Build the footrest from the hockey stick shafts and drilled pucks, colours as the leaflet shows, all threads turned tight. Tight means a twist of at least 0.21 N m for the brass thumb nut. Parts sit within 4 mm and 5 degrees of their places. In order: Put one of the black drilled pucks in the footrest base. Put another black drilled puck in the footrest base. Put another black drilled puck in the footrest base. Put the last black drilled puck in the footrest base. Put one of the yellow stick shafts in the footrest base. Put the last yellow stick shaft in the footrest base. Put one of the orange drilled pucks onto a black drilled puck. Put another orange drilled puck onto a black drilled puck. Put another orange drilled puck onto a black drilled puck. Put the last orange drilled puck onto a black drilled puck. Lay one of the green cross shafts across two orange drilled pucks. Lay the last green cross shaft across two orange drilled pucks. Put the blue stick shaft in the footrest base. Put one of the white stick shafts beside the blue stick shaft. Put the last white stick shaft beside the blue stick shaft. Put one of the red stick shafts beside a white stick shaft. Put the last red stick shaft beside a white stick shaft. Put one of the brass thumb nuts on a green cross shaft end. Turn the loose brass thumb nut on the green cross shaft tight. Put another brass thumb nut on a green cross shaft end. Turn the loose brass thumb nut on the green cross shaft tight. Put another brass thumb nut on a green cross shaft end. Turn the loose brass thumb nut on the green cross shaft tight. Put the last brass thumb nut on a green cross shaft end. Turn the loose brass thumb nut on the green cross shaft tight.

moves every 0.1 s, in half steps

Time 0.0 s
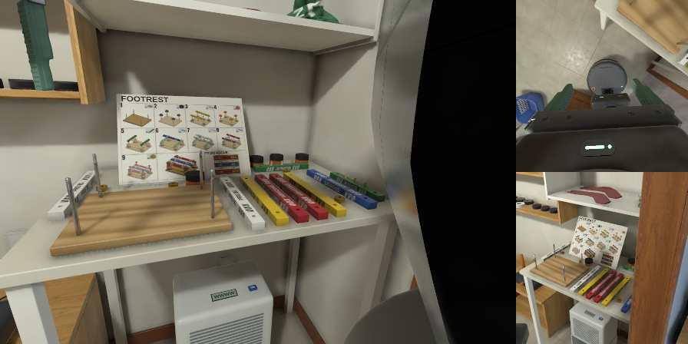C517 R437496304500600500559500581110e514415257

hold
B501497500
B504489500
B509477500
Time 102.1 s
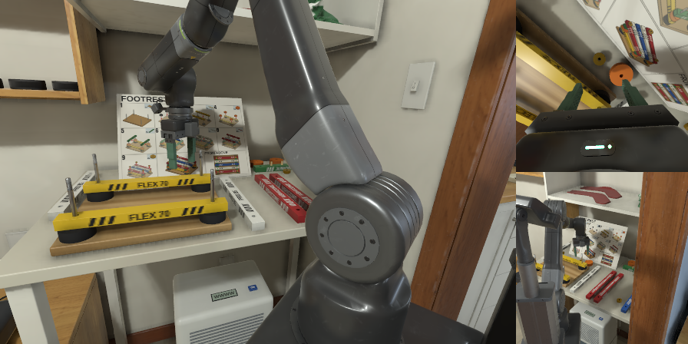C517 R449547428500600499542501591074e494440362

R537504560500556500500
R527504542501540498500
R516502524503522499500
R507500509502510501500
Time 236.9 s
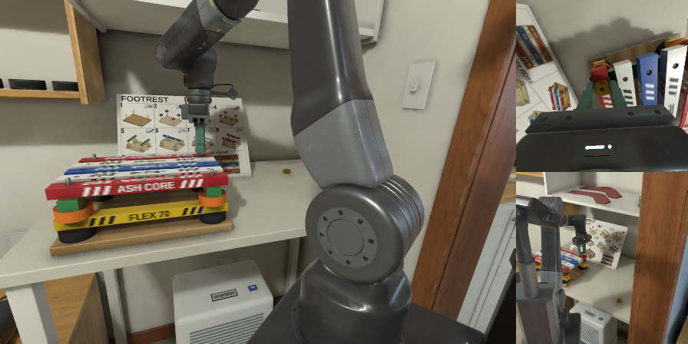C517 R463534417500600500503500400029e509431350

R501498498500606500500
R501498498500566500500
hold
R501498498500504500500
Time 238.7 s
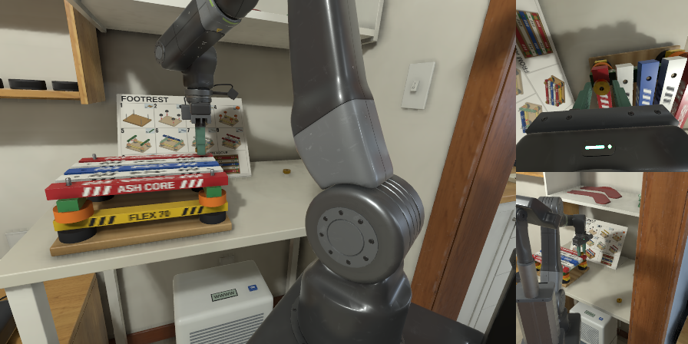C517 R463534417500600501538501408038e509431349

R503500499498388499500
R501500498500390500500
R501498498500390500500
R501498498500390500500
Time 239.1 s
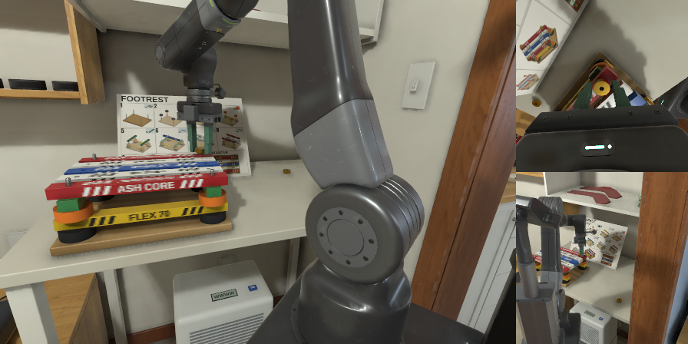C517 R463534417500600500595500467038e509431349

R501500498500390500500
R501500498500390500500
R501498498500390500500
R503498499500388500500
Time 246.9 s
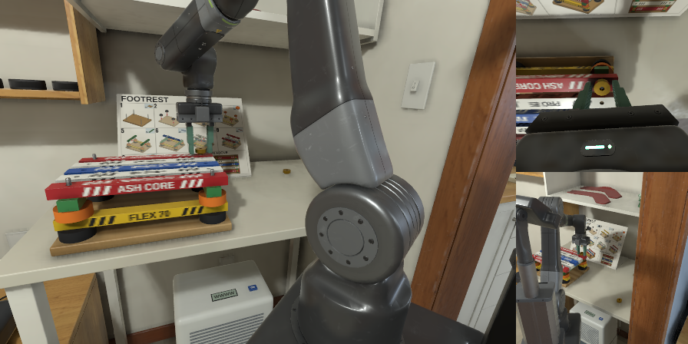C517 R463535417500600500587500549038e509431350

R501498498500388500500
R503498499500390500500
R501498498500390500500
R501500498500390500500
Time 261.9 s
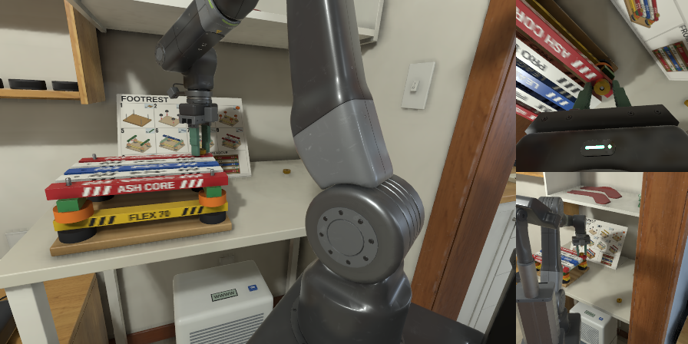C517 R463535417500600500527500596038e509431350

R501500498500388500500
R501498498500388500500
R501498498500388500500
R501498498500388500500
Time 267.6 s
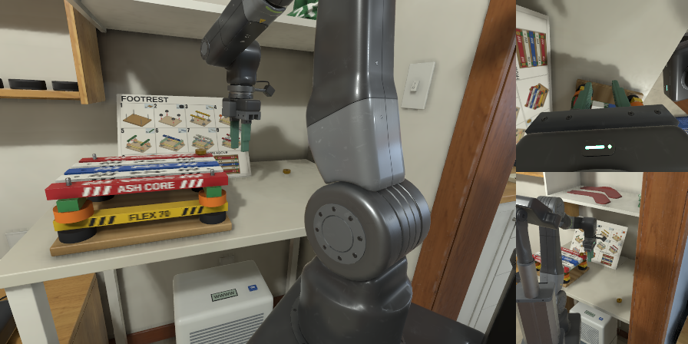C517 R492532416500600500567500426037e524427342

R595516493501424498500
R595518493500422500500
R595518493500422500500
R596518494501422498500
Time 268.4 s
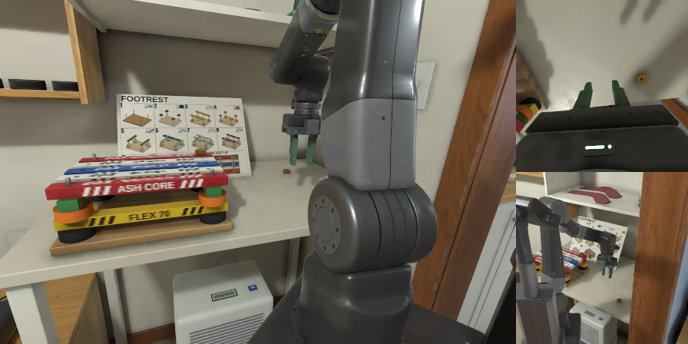C517 R534540414499600500594501534037e533426339

R596518494501422498500
R594518495502424496500
R589518495500426496500
R571512496499442497500
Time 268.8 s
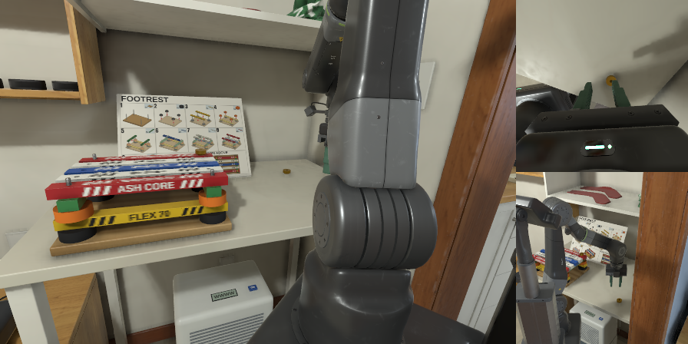C517 R554544413499600500560500580037e537426344

R549508497501460498500
R525504498501478498500
hold
R500500500
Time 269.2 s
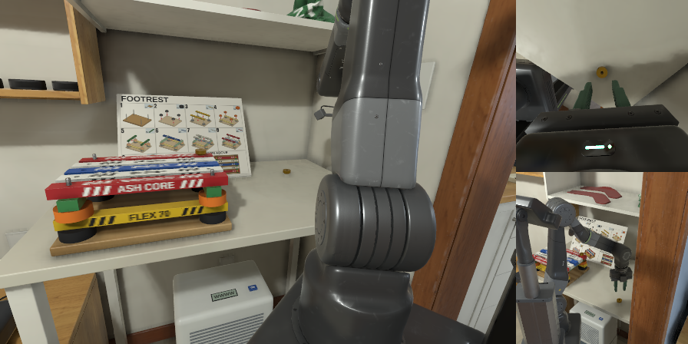C517 R562545413500600500544500590037e538427346

hold
R498500499500500500500
hold
R498504499500500500509
R498528499
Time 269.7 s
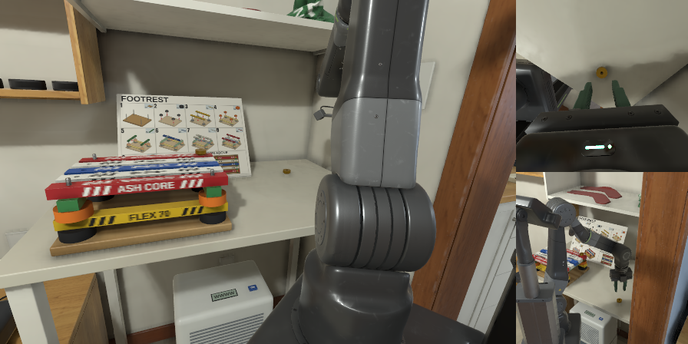C517 R561546413500600500544500590037e538427346

R498558499
R500574500
R500574500
R499556497
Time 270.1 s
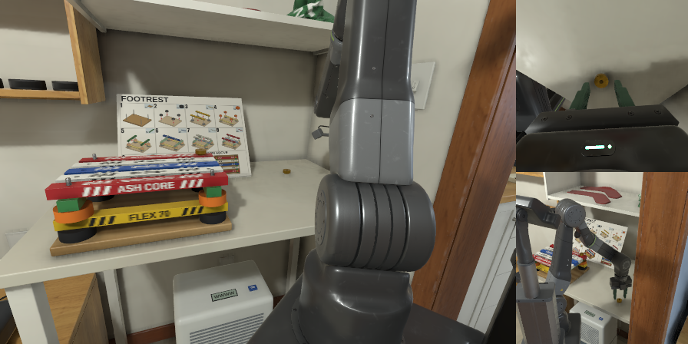C517 R562560413500600500544500590046e540430358

R499534497
R499514497
hold
R499500497
hold
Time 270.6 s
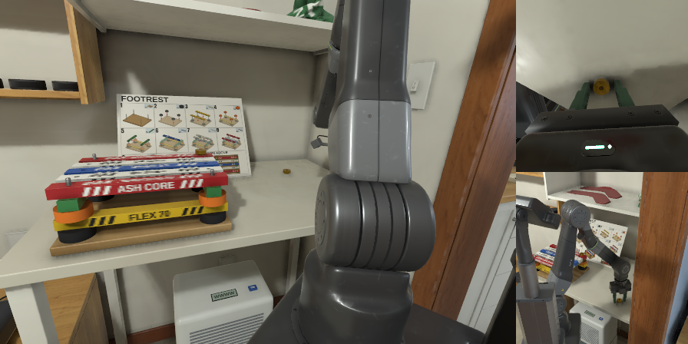C517 R562565413500600500544500590046e540432362

R498500499500500500460
R498498499500500500460
R498498499500500500460
hold
R499500497500500500464
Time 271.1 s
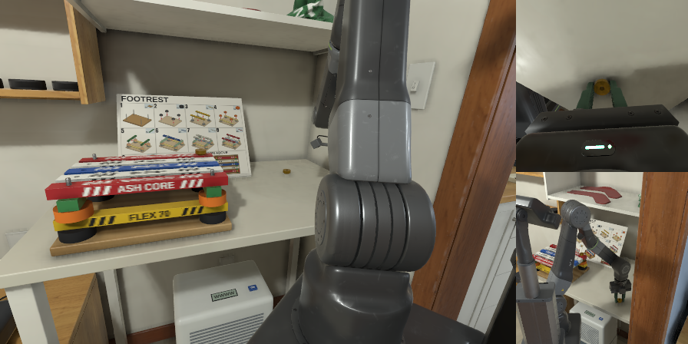C517 R561565413500600500544500590029e540432362

hold
R499496497
R497480497500496500500
R487464494501488498500
R456458481501464498500
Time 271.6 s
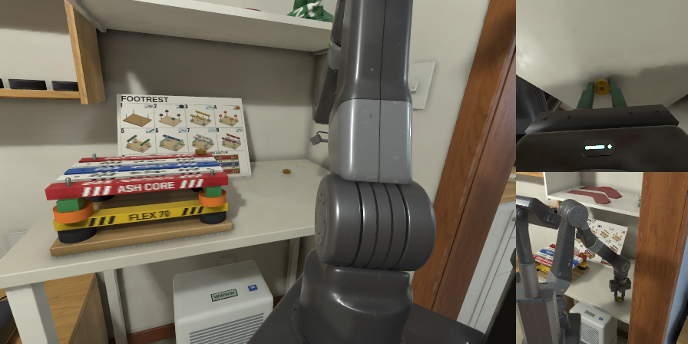C517 R560561412500600500540500592029e539430358

R426460465500436500500
R411462459499422502500
R411462459499420502500
R411462459499420502500
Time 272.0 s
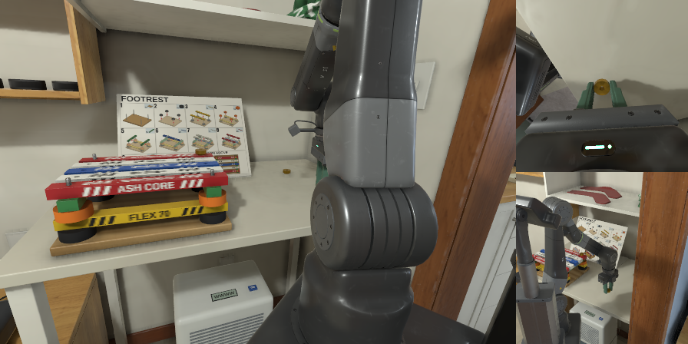C517 R543553404501600500487500599029e534426342

R409462458499420502500
R409462458499420502500
R409462458499420502500
R411462459499420502500
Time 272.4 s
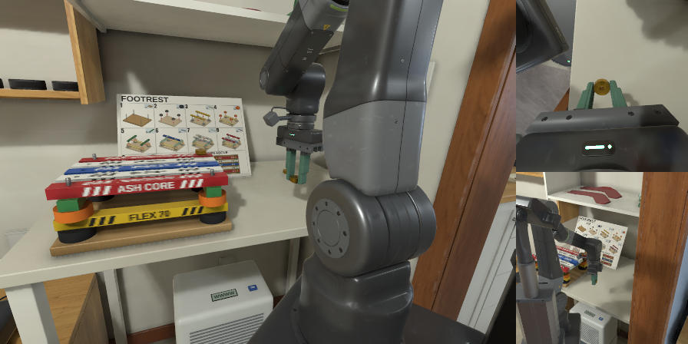C517 R523544395501600500433500574029e535425327

R410462461499418502500
R408462460499418502500
R408462460499420502500
R408462460499420502500
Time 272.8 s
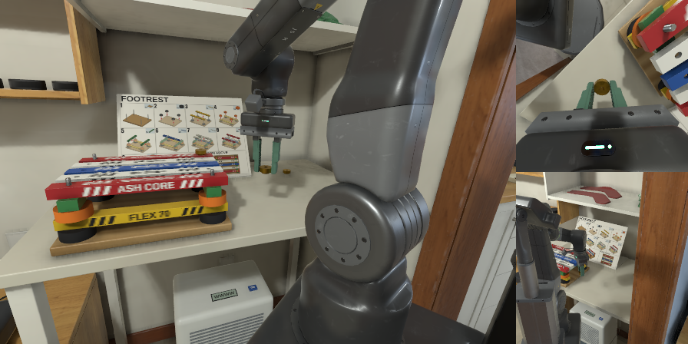C517 R504536386501600501402500521029e540425319

R408462460497420501500
R410466461497420501500
R412472462499424502500
R428486469499440502500
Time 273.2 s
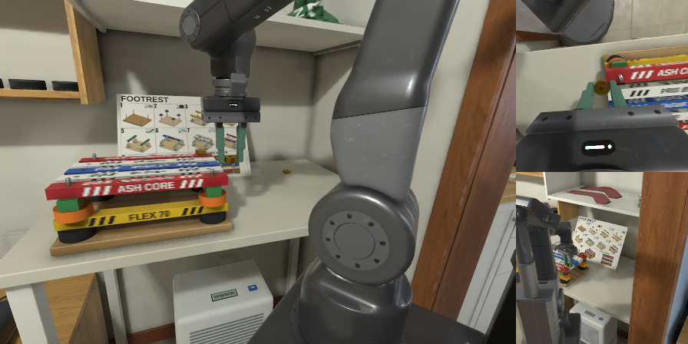C517 R484529377500600501407501462029e541425320

R450496478497458501500
R474500489497478501500
R491500496
hold
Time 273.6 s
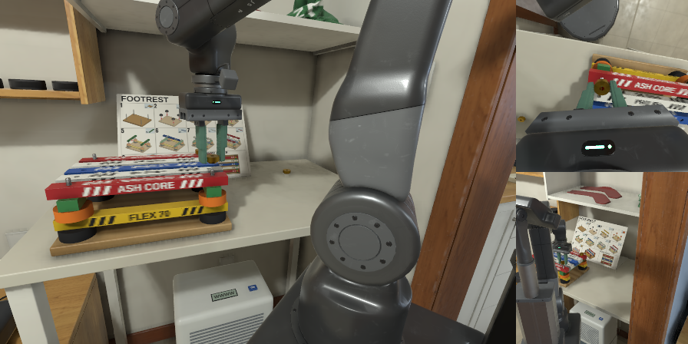C517 R478528374500600500417500445029e539425322

hold
hold
R499500502
R499502502
R499502502
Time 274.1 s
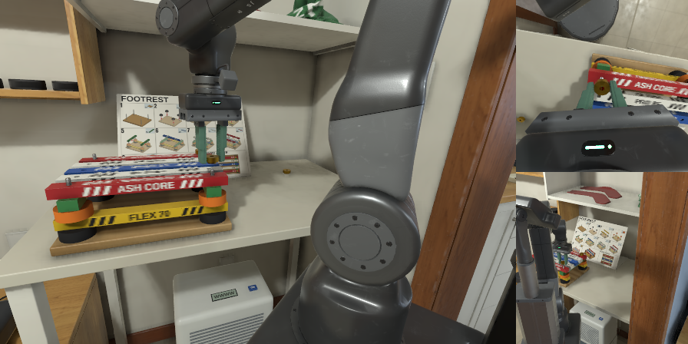C517 R477529374500600500417500445029e539425322

hold
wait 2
R500504500
R500508500
R500512500
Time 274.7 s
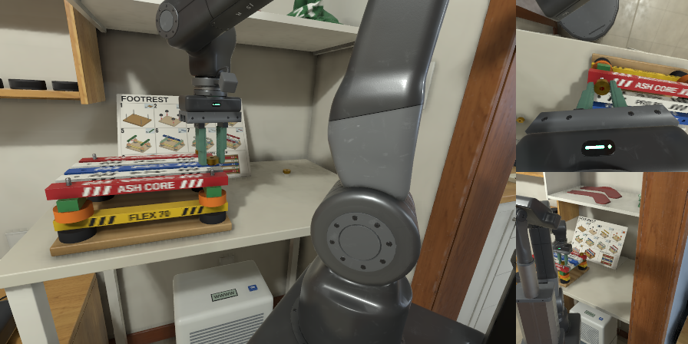C517 R477530374500600500417500445029e538425323

R500514500
R500516500
R503518499
R502512501
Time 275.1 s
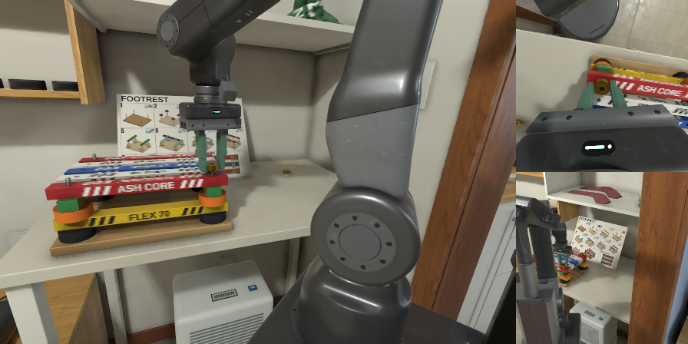C517 R477533374500600500416500445029e536425324

R500504500
hold
hold
R500500500500546500500
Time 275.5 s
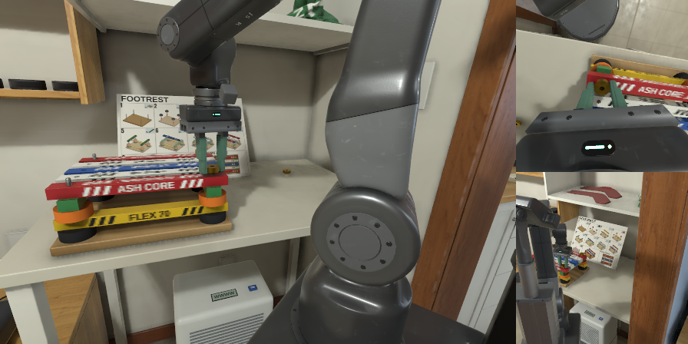C517 R477534374500600500414500449029e536425324

R502500501500594500500
R502500501500610500500
R502500501500610500500
R502500501500610500500
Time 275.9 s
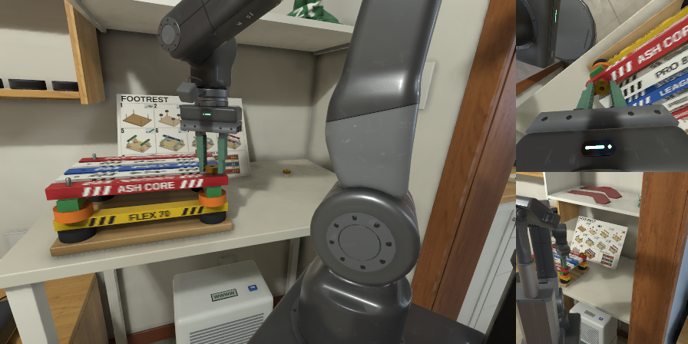C517 R478534374500600500404500529029e536425324

R502500501500612500500
R502500501500612500500
R500500500500610500500
R500500500500610500500
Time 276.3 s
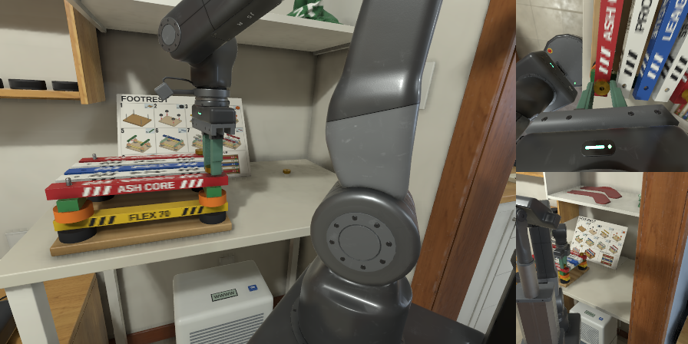C517 R478534374500600500458500591029e536425324

R501500498500612500500
R501500498500612500500
R501500498500610500500
R500500500500610500500
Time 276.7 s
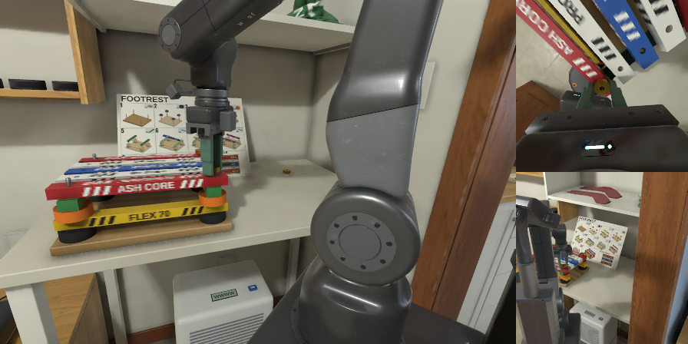C517 R478534374500600500540500591029e536425323

R500500500500612500500
R500500500500612500500
R500500500500610500500
R500500500500610500500
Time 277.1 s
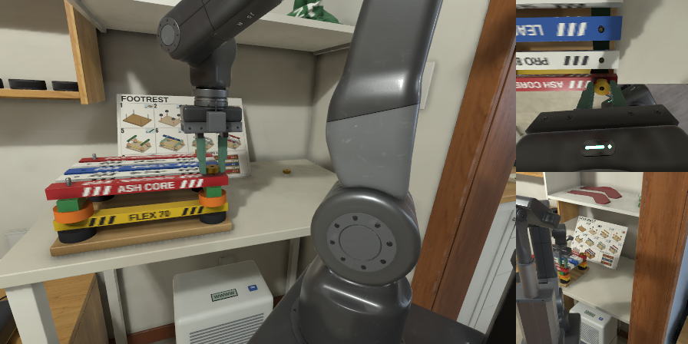C517 R478534374500600500595500530029e536425324

R498500499500612500500
R498500499500612500500
R498500499500612500500
R500500500500612500500
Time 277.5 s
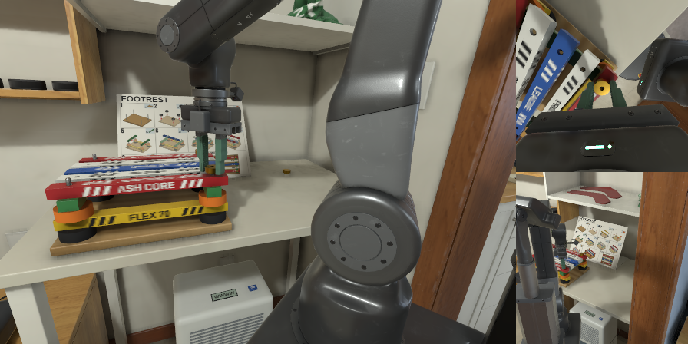C517 R477534374500600500585500448029e536425324

R500500500500610500500
R499500502500610500500
R499500502500612500500
R499500502502612501500
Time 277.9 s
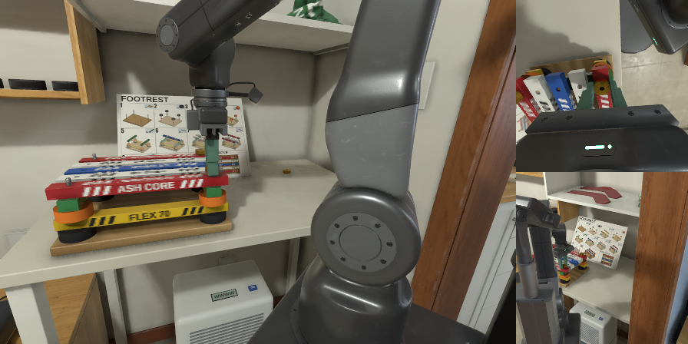C517 R477534374500600500517500402029e536425324

R499500502502602501500
R499500502500564500500
hold
hold
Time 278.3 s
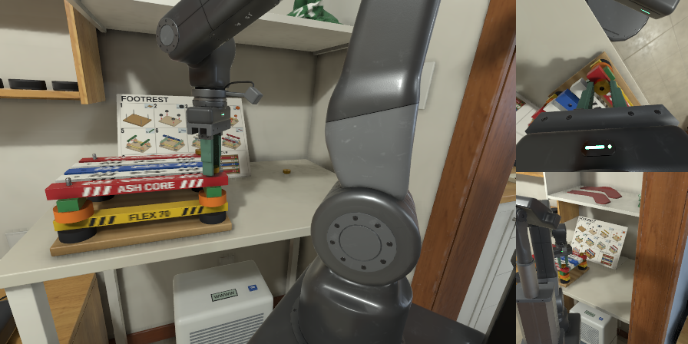C517 R477534374500600500479500402029e535425324

hold
R500500500502500501510
R500500500502500501509
hold
hold
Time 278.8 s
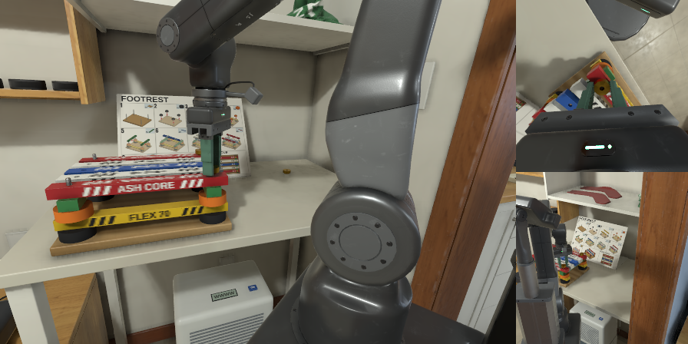C517 R477534374500600500478500402029e536425324

hold
R500500500
R500500500500474500500
R500500500500430500500
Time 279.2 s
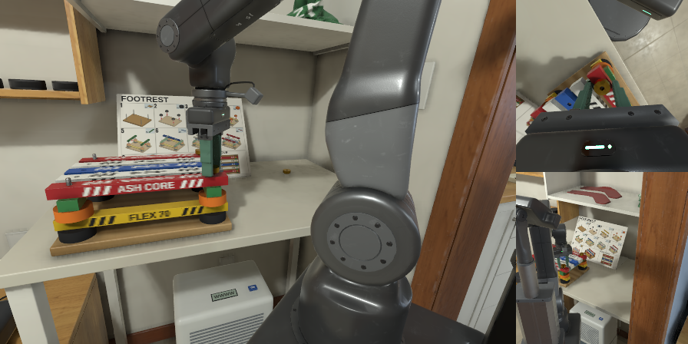C517 R477534374500600500486500401038e536425324

R500500500500400500500
R500500500500390500500
R503500499498390499500
R503500499498390499500
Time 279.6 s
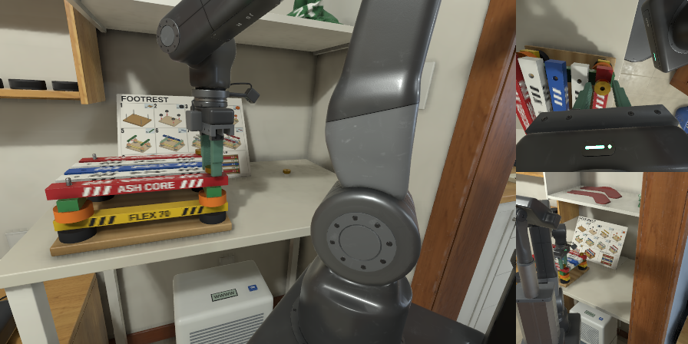C517 R477534374500600500561500421038e536425324

R500500500500388500500
R500500500500388500500
R500498500500390500500
R500498500500390500500
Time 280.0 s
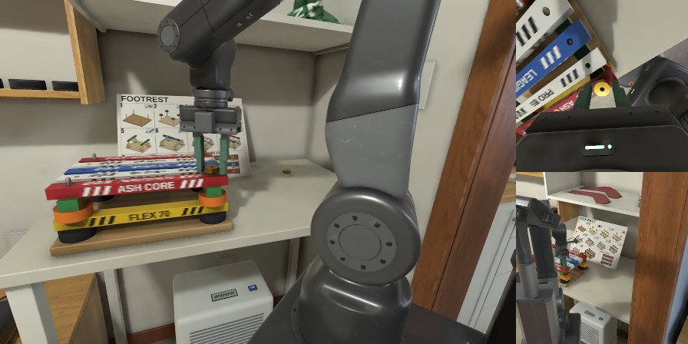C517 R477534374500600500600500494038e536425324

R500500500500390500500
R501500498500390500500
R501500498500390500500
R500500500500388500500
